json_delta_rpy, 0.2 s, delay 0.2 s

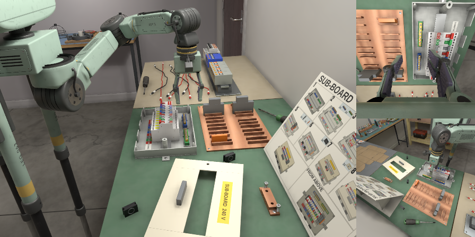R 621 65 146, -1 0 -100, -100 0 1, 62. Base. Camera 587 -812 527, -1 88 -47, 100 -3 -6

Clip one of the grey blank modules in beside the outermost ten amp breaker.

{"arm": {"position": {"x": 45.2, "y": 26.7, "z": -0.4}}}
